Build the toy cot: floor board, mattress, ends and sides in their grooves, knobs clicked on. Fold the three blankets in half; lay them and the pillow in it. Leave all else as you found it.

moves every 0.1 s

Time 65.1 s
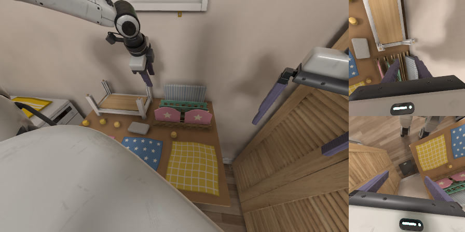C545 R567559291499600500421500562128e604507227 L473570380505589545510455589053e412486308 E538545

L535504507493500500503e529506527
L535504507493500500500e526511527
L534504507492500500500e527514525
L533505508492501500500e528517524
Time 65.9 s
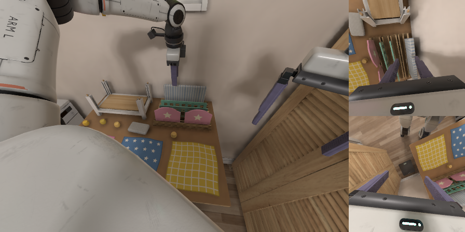C545 R567559291499600500421500562128e604507227 L501575387503597522511478597056e439498329 E538545

L526515512494500500500
L523516512495500500500
L519515511496500500503e526522510
L513512508498500500500e516525511
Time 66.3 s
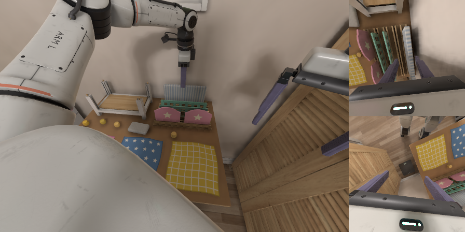C545 R567559291499600500421500562128e604507227 L512582392502599513511487599059e454506334 E538545

L507509506499500500500e508521508
L503504504e503511504
L501501501500500500500
hold
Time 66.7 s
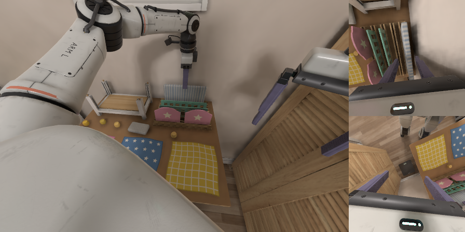C545 R567559291499600500421499562128e604507227 L514584393502599512511488599059e456512336 E538545

hold
hold
hold
L500501500500500498500
L500503500500501497500
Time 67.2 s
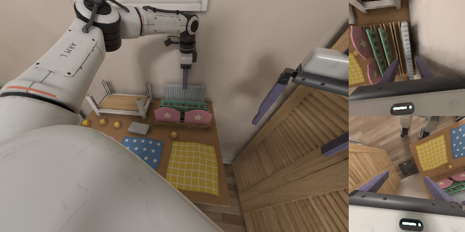C545 R567559291499600500421499562128e604507227 L514585393503599512511488599059e456512336 E538545

L500507501499501495500
L500510501499501494500
L501514500499501494500
L501516500500500494500e490503502
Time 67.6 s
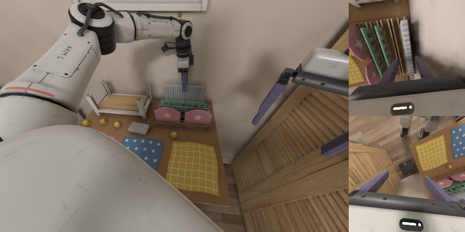C545 R567559291499600500421499562128e604507227 L514590393512599510511488599059e451514337 E538545

L501516500500500496500e493501500
L501513500500500497500e498501501
L501511500e499501500
L500507500
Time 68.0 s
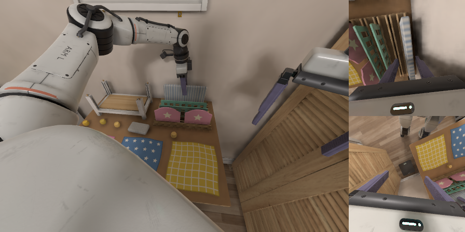C545 R567559291499600500421499562128e604507227 L514595393515598510511488599059e449515337 E538545

hold
L500501500
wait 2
L500500500500501500486
hold
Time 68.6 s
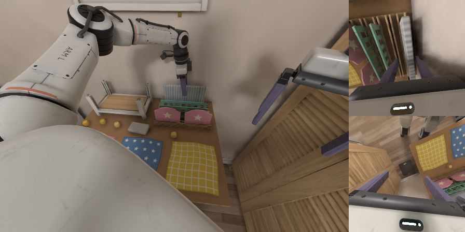C545 R567559291499600500421499562128e604507227 L514596393515598510511488599059e449515337 E538545

hold
hold
L500500500500499500489
hold
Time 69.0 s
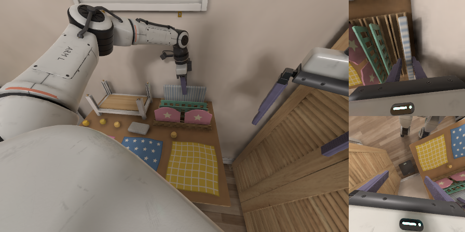C545 R567559291499600500421499562128e604507227 L514596393515598510511488599034e449515337 E538545

hold
L500500500500501500492
hold
hold
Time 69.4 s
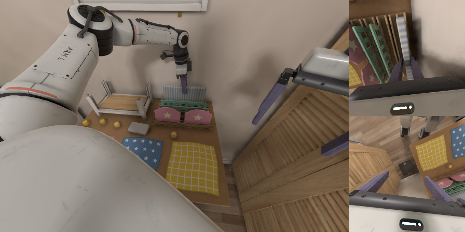C545 R567559291499600500421499562128e604507227 L514596393515598510511488599026e449515337 E538545

L500500500500500500496
hold
hold
hold
L500500500500500500478
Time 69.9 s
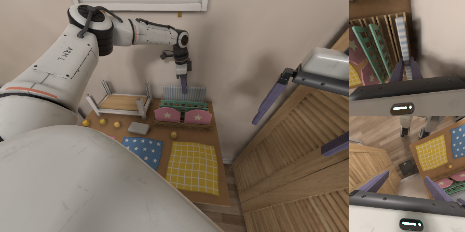C545 R567559291499600500421499562128e604507227 L514596393515598510511488599022e449515337 E538545

hold
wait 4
L500496499
L500492498
L500483497
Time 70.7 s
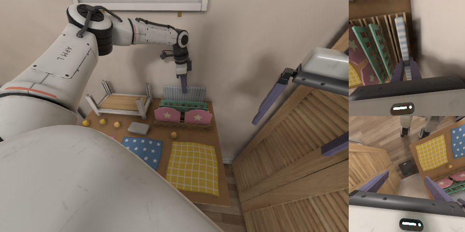C545 R567559291499600500421500562128e604507227 L514595393515598510511488599019e448515336 E538545

L500474496
L499468495
L497471496501500500500
L495470495
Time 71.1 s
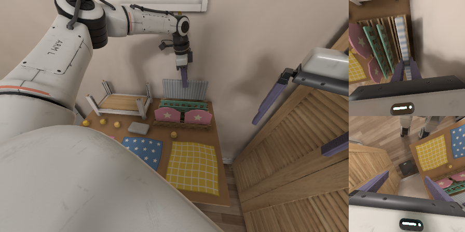C545 R567559291499600500421499562128e604507227 L514583392516598511511487598019e447509335 E538545

L493469493502500500500
L492470491
L491474490502500500500
L489478490504500499500
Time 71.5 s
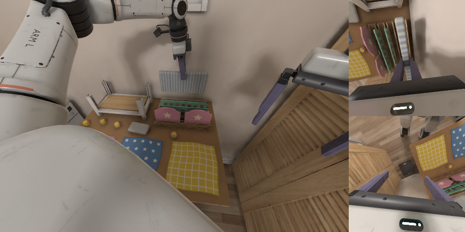C545 R567559291499600500421499562128e604507227 L510570388516598514511484598019e440503332 E538545

L486481489506500499500
L482483486508500499500
L479484484509500499500
L476486483509500499500
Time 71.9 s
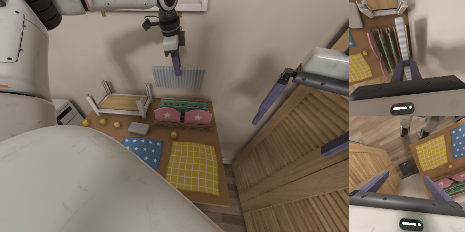C545 R567559291499600500421499562128e604507227 L503562382518595527511471595019e425500327 E538545

L474489485508500500500
L474493489508500500500
L475496493508500500500
L474499497507499500500
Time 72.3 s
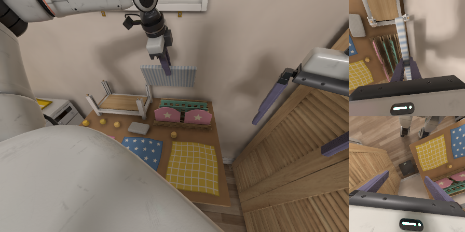C545 R567559291499600500421499562128e604507227 L492559377519590539510458590019e410504321 E538545

L472500499507499499500
L471502500507500499500
L470502501506500500500
L469502502506500500500
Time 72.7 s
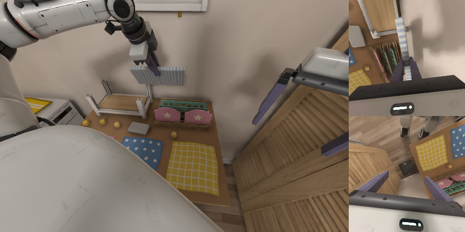C545 R567559291499600500421499562128e604507227 L479559377520585549509449586019e397517317 E538545

L469503502506500500500
L469504502507500500500
L468504502507500500500
L469503502507500500500
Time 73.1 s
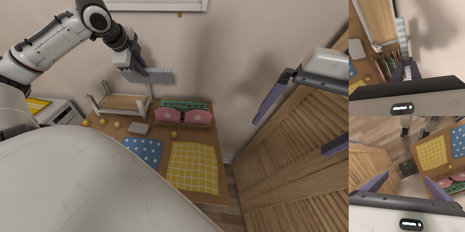C545 R567559291499600500421499562128e604507227 L465560378522579557509440580019e390542313 E538545

L469503502507499500500
L468504502508499500500
L468505502508500500500
L467506502509500500500
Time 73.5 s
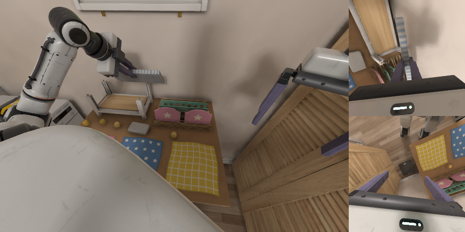C545 R567559291499600500421499562128e604507227 L454562378523572565508432573019e391567305 E538545

L466507502509499499500
L467508501509499499500
L469508501509499500500
L472508501510499500500
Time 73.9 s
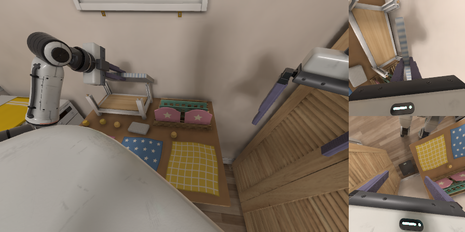C545 R567559291499600500421499562128e604507227 L438565379523561576507421562019e395584292 E538545

L476509501510500499500
L480509500510500499500
L484509499511500499500
L486511498512499499500
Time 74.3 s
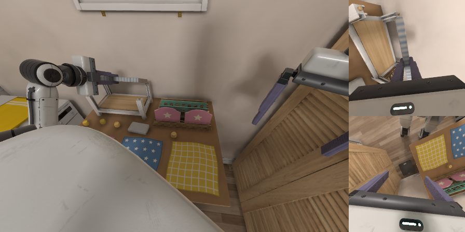C545 R567559291499600500421499562128e604507227 L429569379524550583506414550019e401596277 E538545

L488512498512499498500
L492512499512500498500
L495513499512500499500
L498512499511500499500
